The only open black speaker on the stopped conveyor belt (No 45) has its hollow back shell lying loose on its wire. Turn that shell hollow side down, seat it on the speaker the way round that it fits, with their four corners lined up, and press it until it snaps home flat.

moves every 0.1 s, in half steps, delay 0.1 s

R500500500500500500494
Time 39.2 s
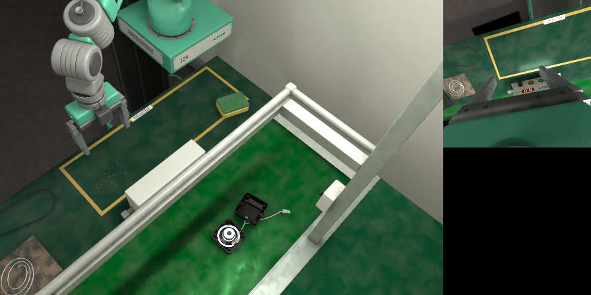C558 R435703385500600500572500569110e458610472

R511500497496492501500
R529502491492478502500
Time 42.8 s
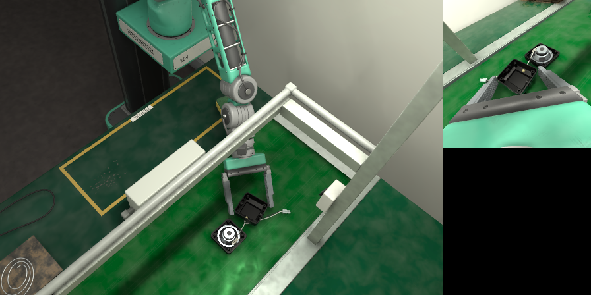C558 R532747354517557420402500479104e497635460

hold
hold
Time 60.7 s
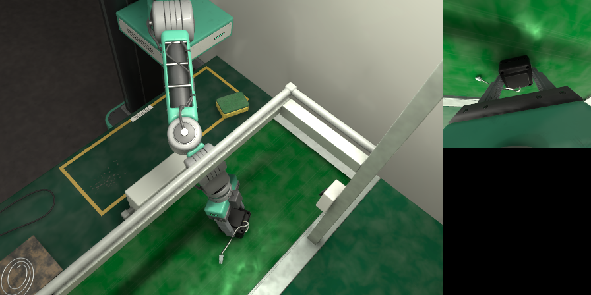C558 R520745347533594488533501594072e477655439

hold
hold
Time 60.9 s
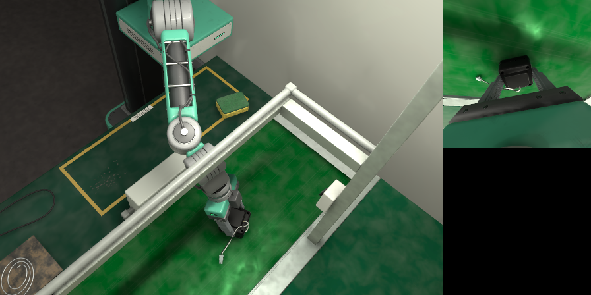C558 R520745347533594487533501594072e477654439

R500538508
R500542508
R501546510
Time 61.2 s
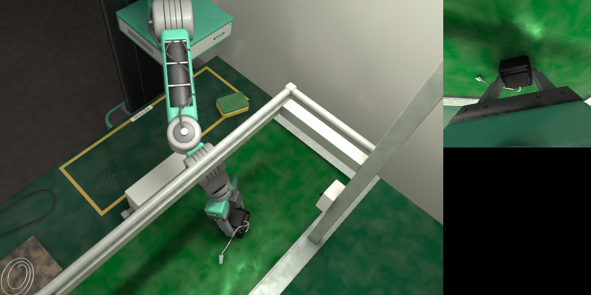C558 R520745347533594487533501594072e477655439

R501548510
hold
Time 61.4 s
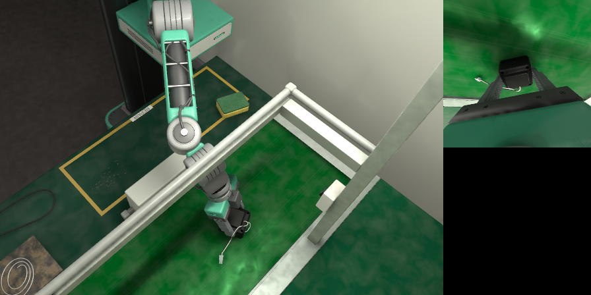C558 R520745347533594488534500594072e477655439

hold
R500540508
R500532506
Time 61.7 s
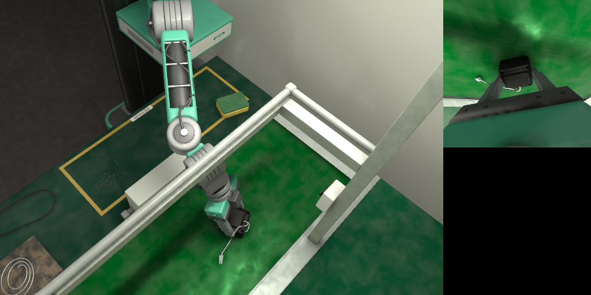C558 R520745347533594488534500594072e477655439

R501524504
R501516502
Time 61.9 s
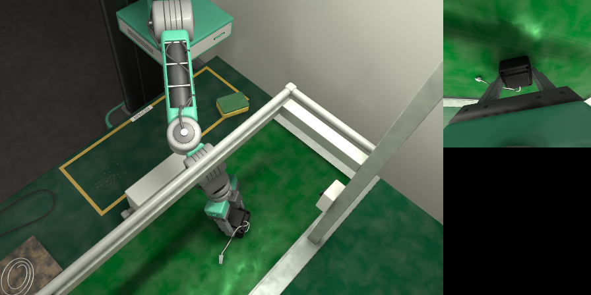C558 R520745347533594488534500594072e477655439

R501508502
R500500500
R500496500
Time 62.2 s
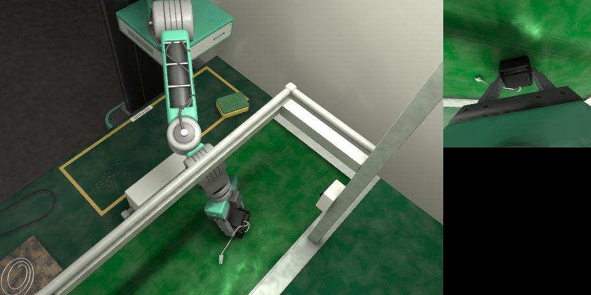C558 R520745347533594488534500594072e477654439

R500492500
R502490499
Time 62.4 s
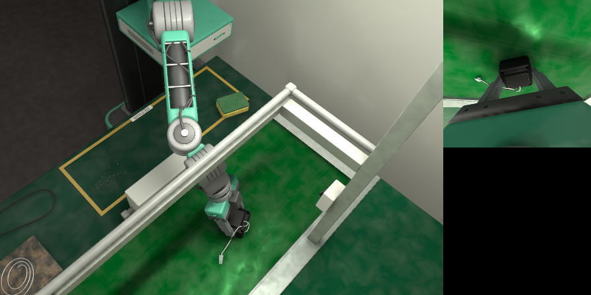C558 R520745347532594489534499594072e477655439

R502490499
hold
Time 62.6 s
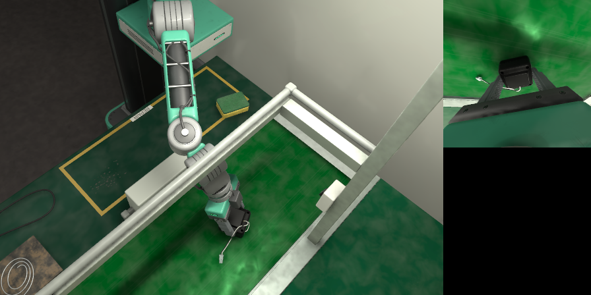C558 R520744347532594489534499594072e477654439

hold
hold
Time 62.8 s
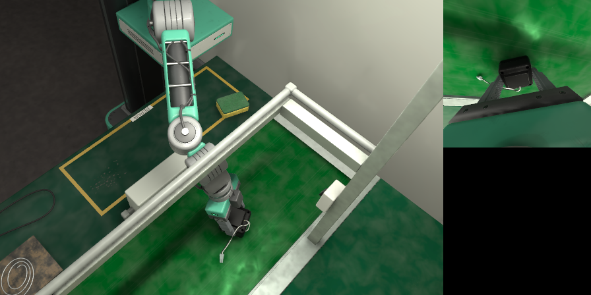C558 R520743347532594489534499594072e477654439

hold
R500504500
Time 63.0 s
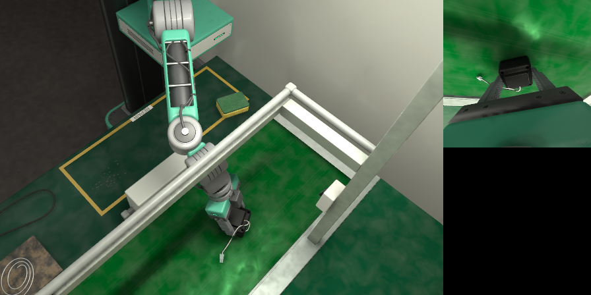C558 R520743347532594489534499594072e477654439

R500510500
R500512500
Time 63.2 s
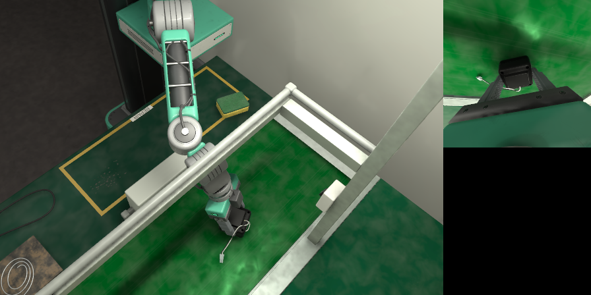C558 R520744347532594489534499594072e477655439

R500508500
hold
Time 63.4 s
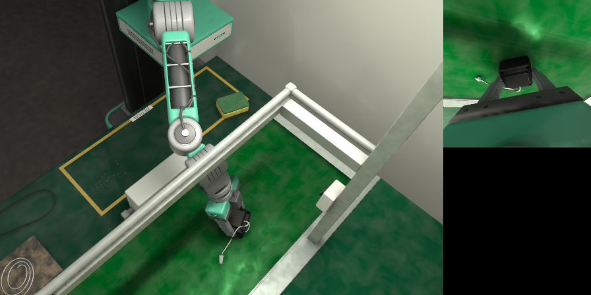C558 R520745347532594489534500594072e477655439

hold
hold
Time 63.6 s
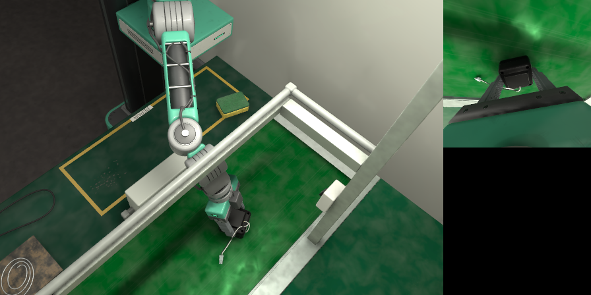C558 R520745347532594489534500594072e477655439

R498504501500500500518
hold
hold
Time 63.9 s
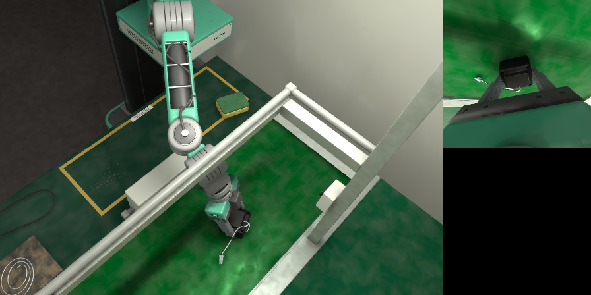C558 R520745347533594488533500594072e477655439

hold
R501502502
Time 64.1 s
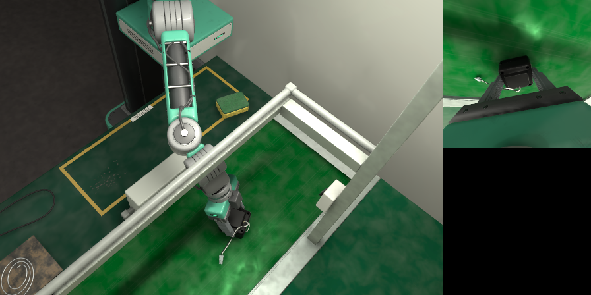C558 R520745347533594489533500594077e477655439

hold
hold
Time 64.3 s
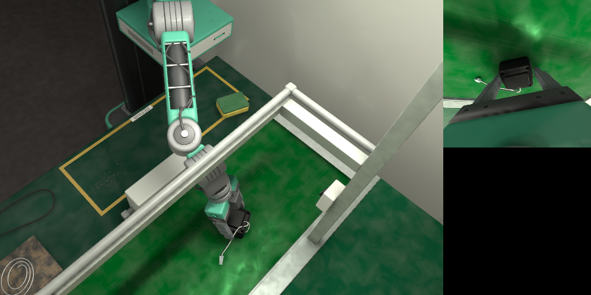C558 R520745347532594489534500594090e477655439

hold
hold
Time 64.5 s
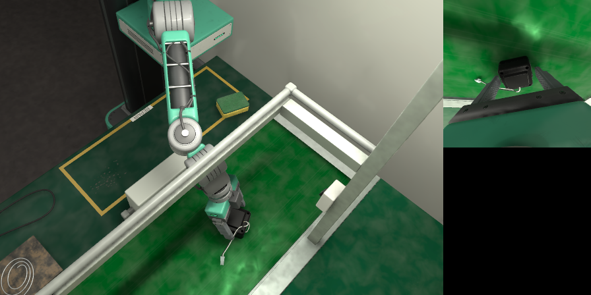C558 R520745347532594489534500594090e477655439

R494484502
R487468504
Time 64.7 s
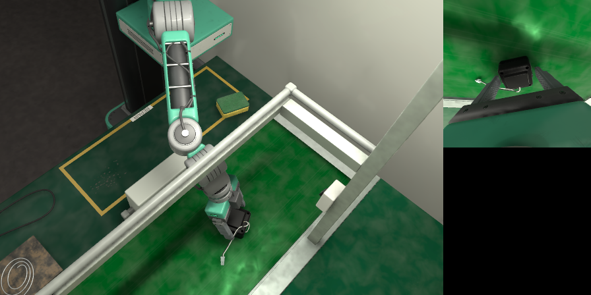C558 R520745347532594489534500594090e477654439

R480448508
R477440515
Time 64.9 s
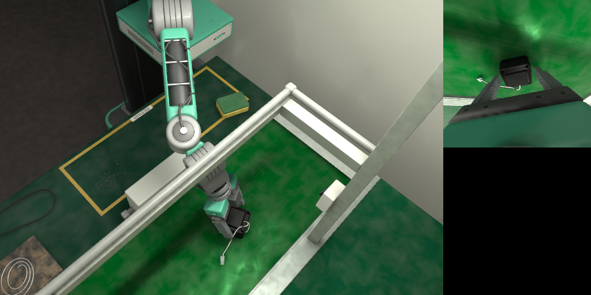C558 R519741348532594489534500594090e476650440

R479434521
R483438528
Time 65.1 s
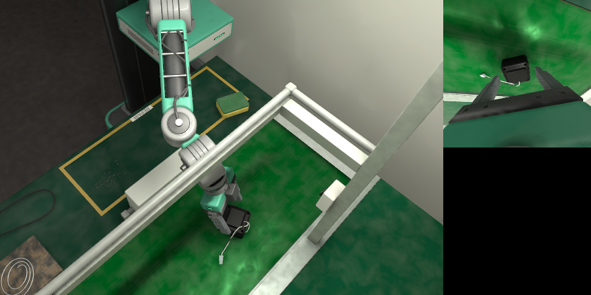C558 R516734349532594488534500594090e475644443

R489448526
R492462523
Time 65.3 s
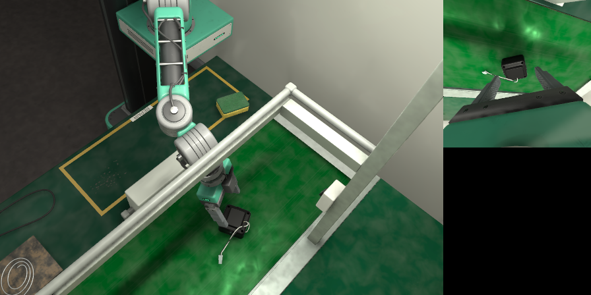C558 R515728352532594488534500594090e474639446

R496478514
hold
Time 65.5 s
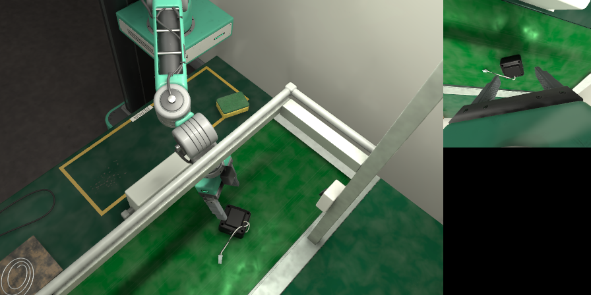C558 R514724354532594488534500594090e474636448

hold
hold
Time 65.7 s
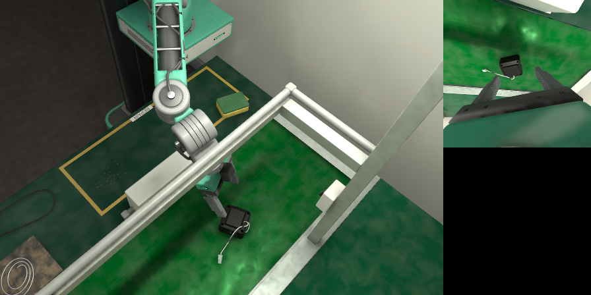C558 R514724355532594489534500594090e474636448

hold
hold
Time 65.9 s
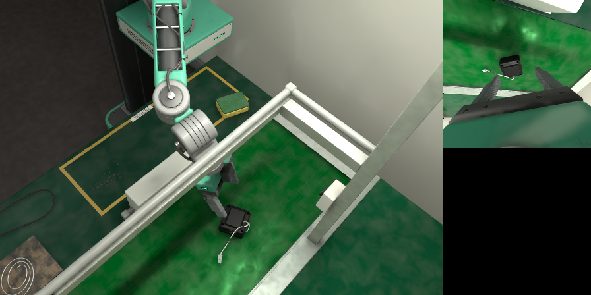C558 R514724354532594489534500594090e473636448

hold
hold
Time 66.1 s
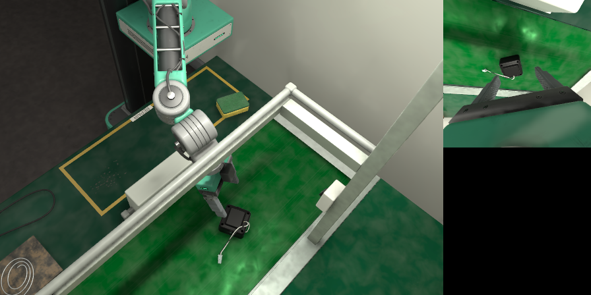C558 R514724354532594489534500594090e474636448

hold
hold
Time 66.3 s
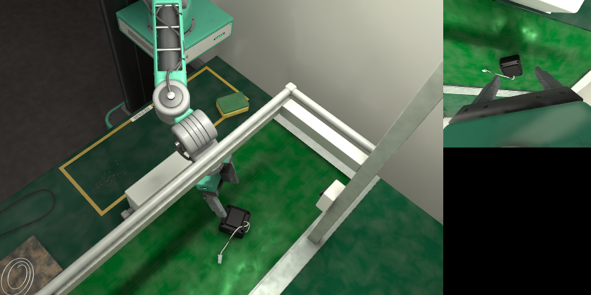C558 R514724354532594489534500594090e473636447

done
